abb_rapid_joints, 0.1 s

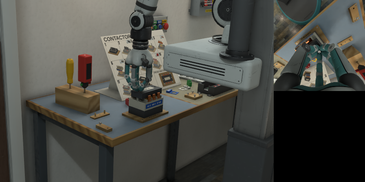R joints -9 25 137 0 17 9, 402 53 127, 0 0 -100, 100 0 0, 12, tips 0 -14 146, 13 -5 147, 8 12 146, -8 12 147, -13 -4 146. Torso joints 784. Base. Camera -519 1077 548, 64 -71 -30, -73 -68 4
MoveAbsJ [-8.7,25.3,137.4,-0.1,17.1,8.6], vmax, fine, tool0;
g_MoveTo 11.9;
Set_thumb [0.0,-13.5,146.4];
Set_index [13.4,-4.5,146.6];
Set_middle [8.5,11.5,146.5];
Set_ring [-7.9,11.6,146.9];
Set_little [-13.2,-4.5,146.2];
Set_torso [783.7];
Set_base [0.0,0.0,0.0];

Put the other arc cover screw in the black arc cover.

MoveAbsJ [-8.1,25.2,137.2,-0.1,17.4,8.0], vmax, fine, tool0;
g_MoveTo 12.5;
Set_thumb [0.0,-13.1,146.1];
Set_index [13.6,-4.3,146.2];
Set_middle [8.4,12.0,146.3];
Set_ring [-8.0,11.7,146.9];
Set_little [-13.2,-4.4,146.1];
Set_base [-0.1,0.0,0.0];
